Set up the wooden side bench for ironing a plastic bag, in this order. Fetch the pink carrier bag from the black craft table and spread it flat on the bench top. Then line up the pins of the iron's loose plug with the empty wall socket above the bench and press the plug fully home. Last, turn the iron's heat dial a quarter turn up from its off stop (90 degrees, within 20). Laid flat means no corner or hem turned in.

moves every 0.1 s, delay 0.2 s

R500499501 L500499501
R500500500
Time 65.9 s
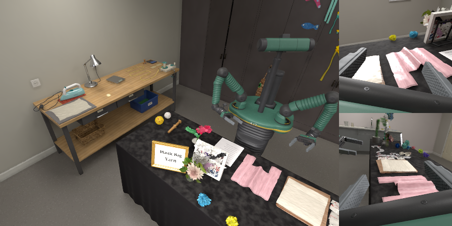C535 R647759578557507418424467444110e618680656 L748773524420511441446531578110e802688569

R500504498503500500500
R500512493507499500500 L500498501
R499522488511499500500e497503491
R497531482516499500500e495505488
R495537477520500501500e496505483
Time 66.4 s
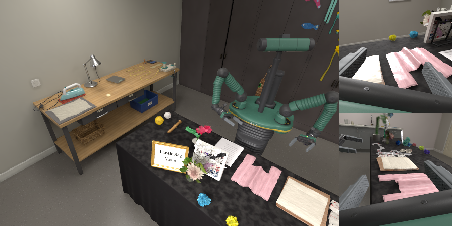C535 R647763576558513419424471441110e617681654 L748773524420511440446531578110e802688570

R494542472524503502500e498504478
R492546468526506502500e499505475
R489546464527509503500e500506471
R486544459527513504500e502507468
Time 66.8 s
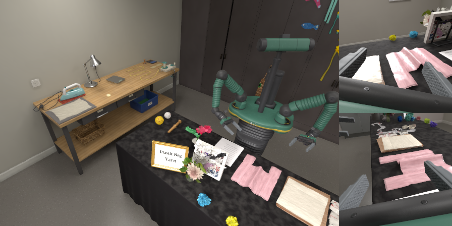C535 R645780565557536426424489436110e615684645 L748773524420511440446531578110e802688570

R485540455527517505500e505507466
R486535454525522506500e507508464
R487527453522526506500e510508463
R490519454519529506500e513509463
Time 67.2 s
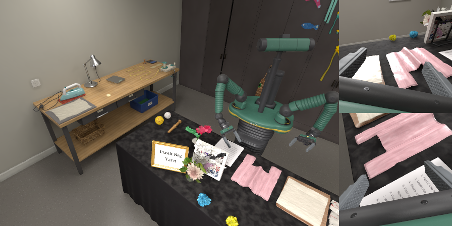C535 R640798547541565436413507452110e616688631 L748773524420511440446531578110e802688570

R494511456515531506500
R498504460512532505500e515511467
R502498465509532504500e519510467
R506494471506531504500e521509469
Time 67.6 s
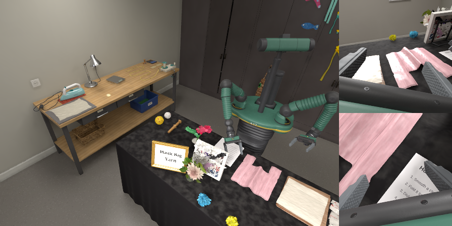C535 R637807528511583445401508493110e621693616 L748774524420511440446531578110e802688570

R509491478503530504500e521509472
R511489485501528504500e521508475
R512489490500524503500e519507479
R512490494500520502500e517507483
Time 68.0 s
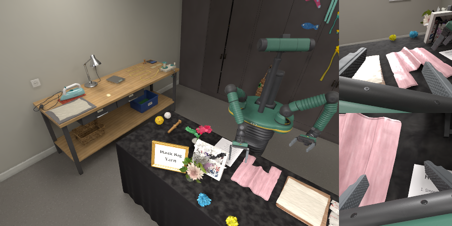C535 R640805516484587453407503537110e630697604 L748773524420511440446531578110e802688570

R509491498500516502500e514506487
R507493500499511502500e511504490
R504495501499507501500e507502494
R502497501e503502497
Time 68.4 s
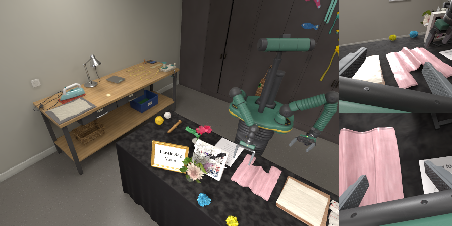C535 R645801514470586459420500561110e635699599 L748774524420511440446531578110e802688570

hold
hold
hold
hold
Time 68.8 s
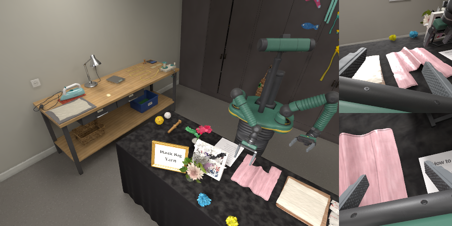C535 R646801514467586460423500564110e636699598 L748773524420511441446531578110e802688570

R500498502
R500497502
hold
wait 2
R500501501500500500477
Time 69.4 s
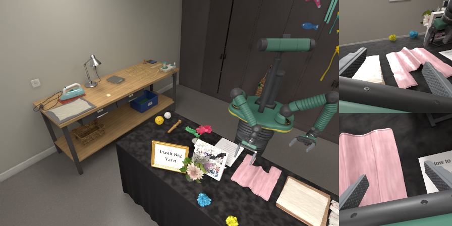C535 R646801514467586460423500564110e636699598 L748773524420511441446531578110e802688570

R500506501500500500460
R499512500500500500460
R499517499500500500461
R499520499
R499521499
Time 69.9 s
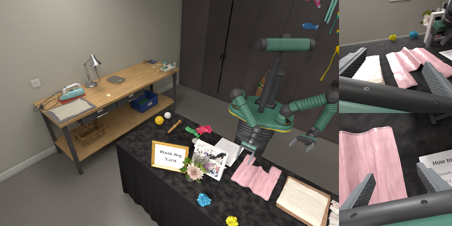C535 R645805514467586460423500564068e636702596 L748773524420511441446531578110e802688570

R499520498
R499518498
R498514499
R498508500
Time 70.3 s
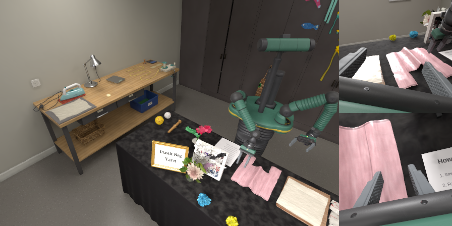C535 R645814512467586461423500564050e637708593 L748773524420511441446531578110e802688570

R500502501
R500500501
R500499501
hold
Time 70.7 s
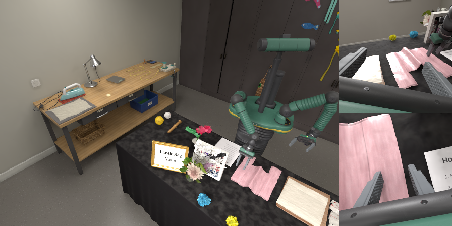C535 R645817512467586460423500564050e636710592 L748773524420511441446531578110e802688570

hold
R500499502
R500501502
R500502501
R500503501
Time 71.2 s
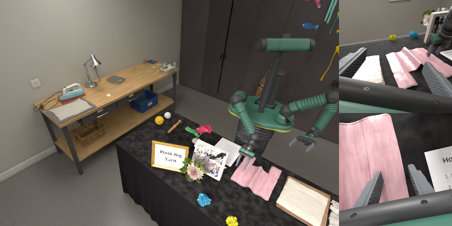C535 R645818512467586460423500564050e636710592 L748773524420511441446531578110e802688570

R500503501
R500498501
hold
hold
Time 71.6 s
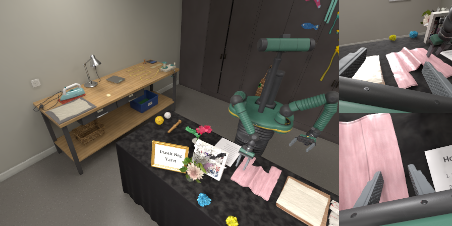C535 R645819512467586460423500564050e636710592 L748773524420511441446531578110e802688570

hold
hold
hold
R499500501
hold
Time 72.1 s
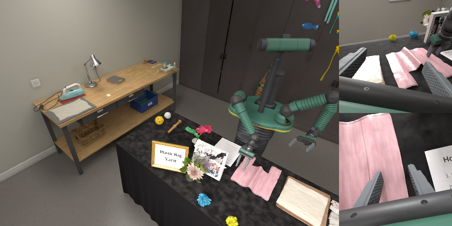C535 R645818512468586460423500564050e637710592 L748773524420511441446531578110e802688570

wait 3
R500500501500500501460
R500500501500500501460
R499500501500500500460
R498500502500501500490
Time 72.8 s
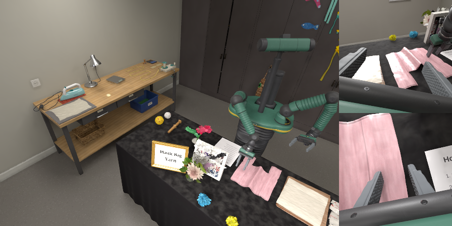C535 R645819512467586460423500564036e637711592 L748773524420511441446531578110e802688570

R500500501500500500490
R500501501501500500492
R500499501501500500475
hold
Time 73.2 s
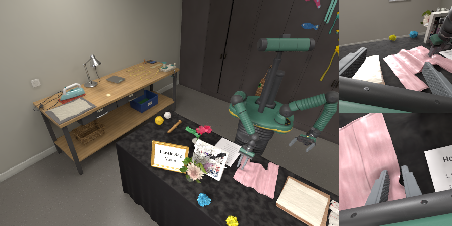C535 R645819512467586460423500564017e637711592 L748773524420511441446531578110e802688570

hold
hold
hold
hold
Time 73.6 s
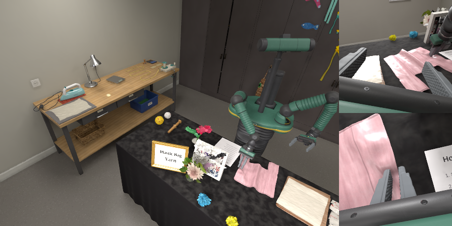C535 R645818512467586461423500564015e637710592 L748773524420511441446531578110e802688570

hold
hold
hold
hold
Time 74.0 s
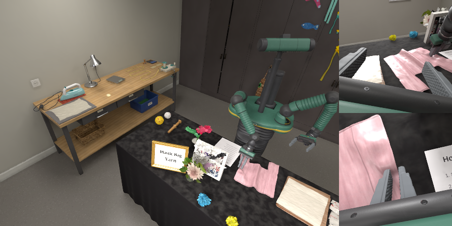C535 R645818512467586461423500564015e637710592 L748773524420511441446531578110e802688570

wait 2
R499500501
R499498501
R499494500
R499491500
R499486500
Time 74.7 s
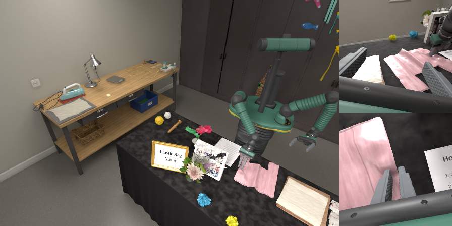C535 R645817512467586461423500564013e637710592 L748773524420511441446531578110e802688570

R500480500
R502472500
R503468499
R503467499
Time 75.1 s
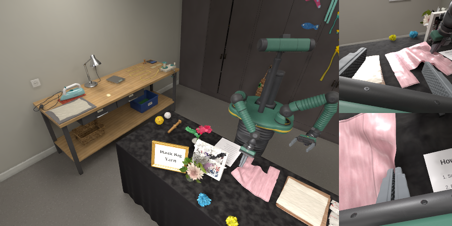C535 R645811512467586461423499564002e637705594 L748773524420511441446531578110e802688570

R502470499
R502477499
R501484500
R501491500
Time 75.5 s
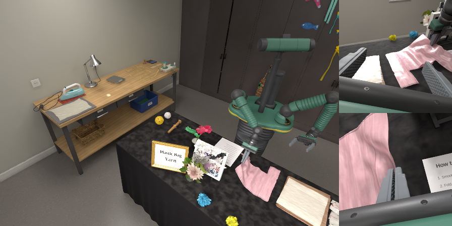C535 R646799511467586461423499564002e638699597 L748773524420511441446531578110e802688570

hold
hold
hold
hold
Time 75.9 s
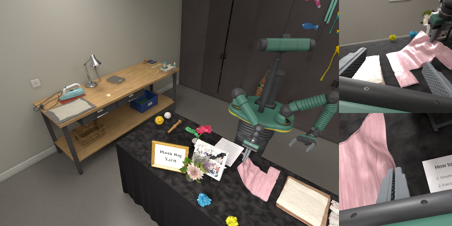C535 R647796510467586461423499564002e638699598 L748773524420511441446531578110e802688570

hold
hold
hold
R500495501
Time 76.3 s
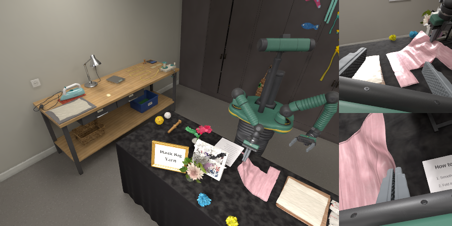C535 R647796510467586461423499564002e638699598 L748773524420511441446531578110e802688570

R501490501
R502484500
R502478500
R503470499
R504464499
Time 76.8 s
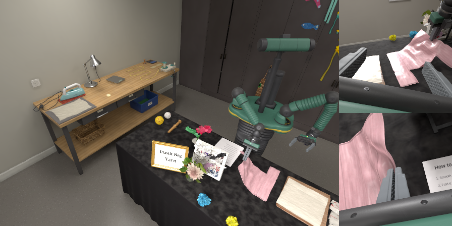C535 R647792510467586461423499564002e638696599 L748773524420511441446531578110e802688570

R505458498
R506455498
R506454498
R505454499
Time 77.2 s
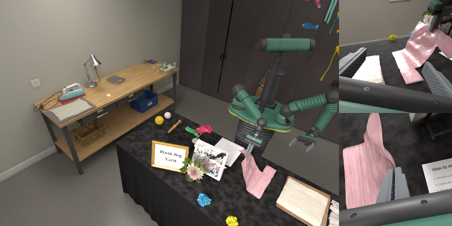C535 R649777509467586461423500564002e640690603 L748773524420511441446531578110e802688570

R505454500
R506453501
R506453503
R505454505
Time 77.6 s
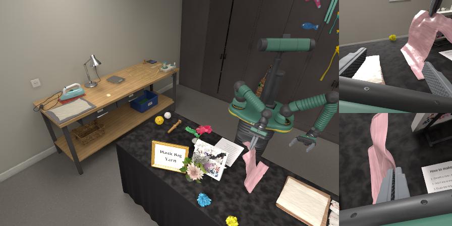C535 R652758508467586461423499564002e643685606 L748773524420511441446531578110e802688570

R505456509
R504459513
R504463517499499500500
R503466522
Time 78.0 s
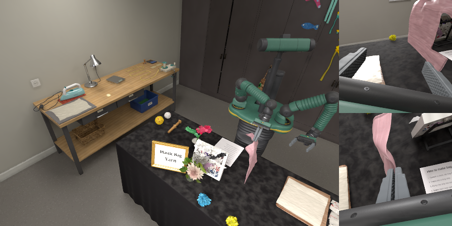C535 R654739511467586461423500564002e646680611 L748774524420511441446531578110e802688570

R501471527500499500500
R500475532500498500500
R500479536e499483534
R499482538501498499500e502483537
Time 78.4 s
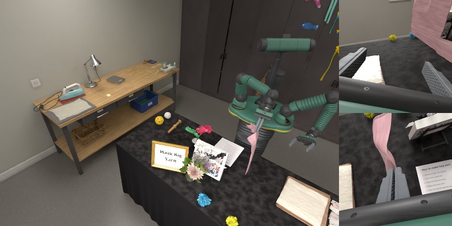C535 R655726520468585459422500562002e647672622 L748773524420511441446531578110e802688570

R499485536501498499500e506484538
R499486533500498500500e509487536
R499489528500498500500e508491530
R499491523
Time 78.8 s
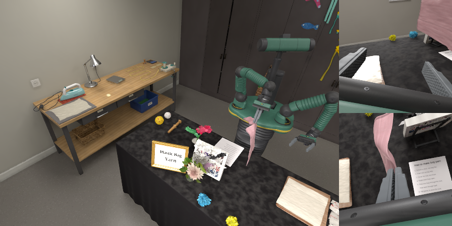C535 R655719534469585458420501560002e650665639 L748773524420511441446531578110e802688570

R499494516
R499495511
R499497506500499500500
hold
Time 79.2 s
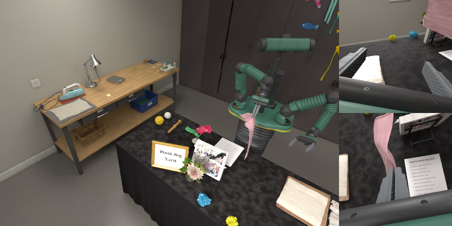C535 R655716542470585458419500558002e650664646 L748773524420511441446531578110e802688570

hold
hold
hold
hold
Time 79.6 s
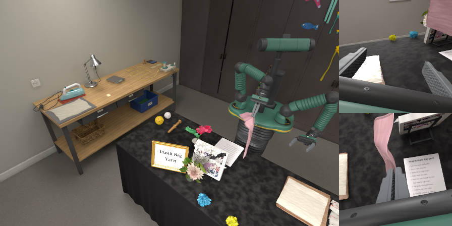C535 R655716543470585457418500558002e650664646 L748773524420511441446531578110e802688570

hold
hold
R500499502
hold
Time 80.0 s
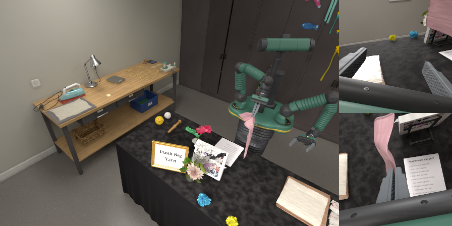C535 R655716543470585457418500558002e650664646 L748773524420511441446531578110e802688570

hold
hold
hold
hold
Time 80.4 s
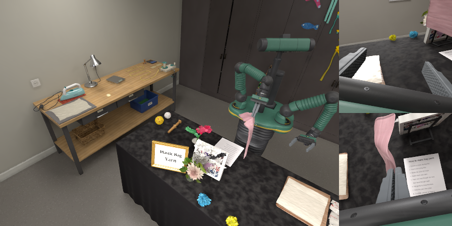C535 R655716543470585457418500558002e650664646 L748773524420511441446531578110e802688570

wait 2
B497495499
B491486497
B484476496
B478467494
B473460492
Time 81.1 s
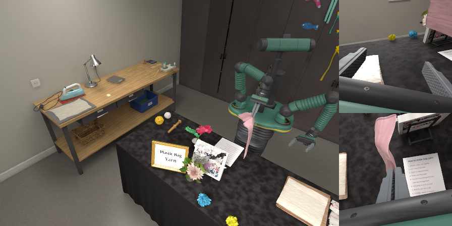C535 R654717546469586458419500558002e647664653 L747774527420511441446530579110e799687575

B469454491
B466450490
B464447490
B464446490
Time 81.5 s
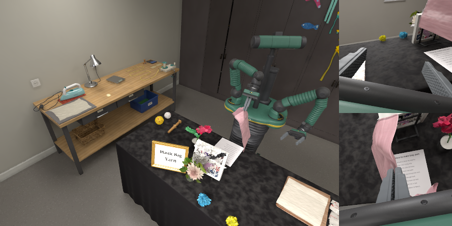C535 R643716570469585458420500560002e639664677 L736773548419511443448531580110e789687595

B464447490
B466450490
B469454491
B473460492
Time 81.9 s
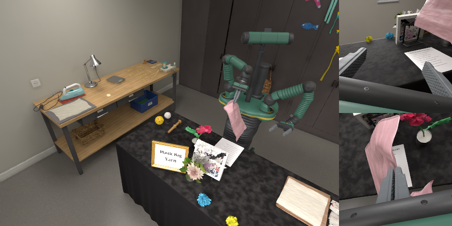C535 R631716599468585459422501563002e631664705 L723773574417511445451531581110e778688619

B478468494
B485477496
B491486497
hold
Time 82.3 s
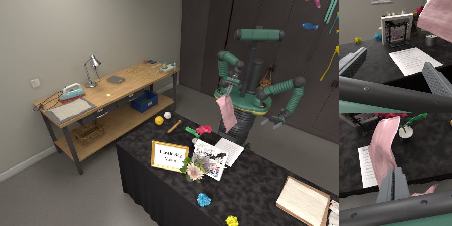C535 R623716620467585459423501564002e627664723 L715773593416511447452531582110e772688634

B501496500
B503492500
B503486500
B504480500
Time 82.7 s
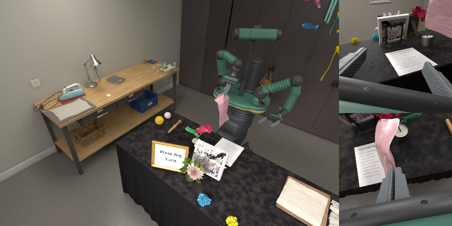C535 R623716622466585460424500564002e625664725 L714774595416511448453531583110e770688636

B505474500
B506469500
B507465500
B508461500
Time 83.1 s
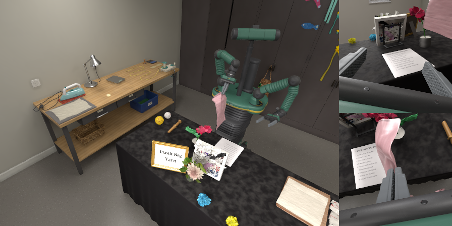C535 R614716627466585460424500565002e614664731 L705774600415511448453531583110e760687642

B508457500
B509453500
B511448500
B512444500
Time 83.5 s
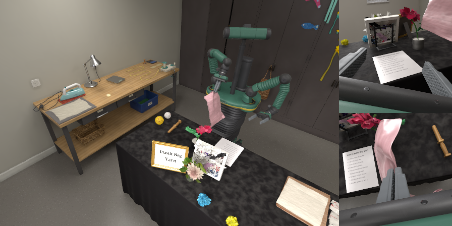C535 R598716635466585460424500565002e598664741 L689774609416511448453531583110e744687651

B512441500
B512438500
B513435500
B514433500
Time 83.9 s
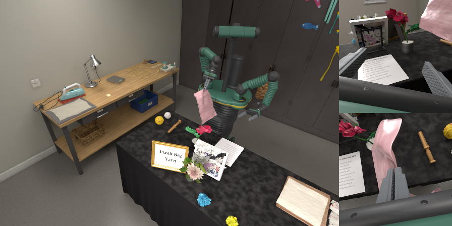C535 R575716648467585460424500565002e575664753 L667773621416511448453531583110e721687664

B514431500
B514430500
B514428500
B514428500
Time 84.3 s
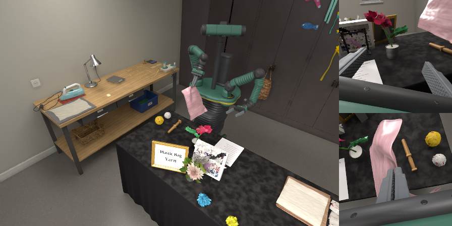C535 R549716663467585460424500565002e549664768 L640774636416511448453531583110e694688679

B515427500
B515428500
B514428500
B514429499
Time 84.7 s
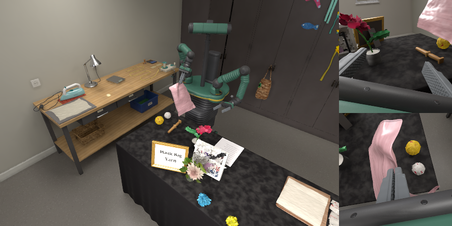C535 R521716679466585460424500565002e520664784 L612773652416511448453531583110e666688694

B514430499
B514432500
B513434500
B513437500
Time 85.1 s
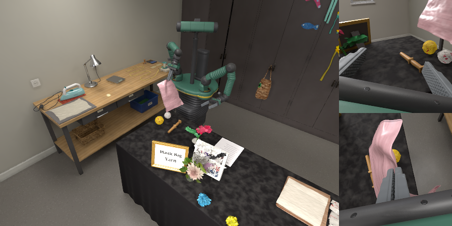C535 R493716694466585460424500565002e493664799 L584773667415511448453531583110e639688710

B512440500
B512443500
B511446500
B510450500
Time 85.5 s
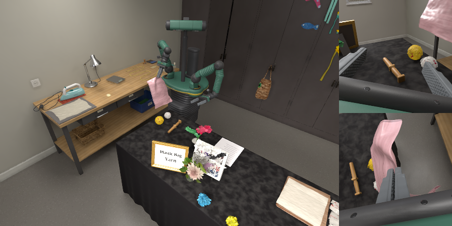C535 R469716708467585460424500565002e470664812 L560773681415511448453531583110e615688723

B509454500
B508458500
B508463500
B507468500
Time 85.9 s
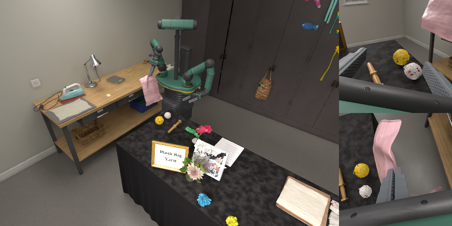C535 R450716719467585460424501565002e452664823 L541773692416511448453531583110e597688733

B505473500
B504478500
B503483500
B502488500
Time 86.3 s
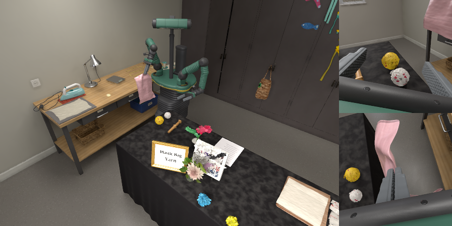C535 R437716725467585460424501565002e441664829 L529773698416511448453531583110e586688739

B501494500
hold
hold
hold
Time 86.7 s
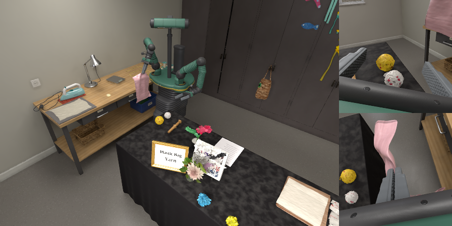C535 R433716728467585460424501565002e438664830 L525773701416511448453531583110e583688741

hold
hold
hold
hold
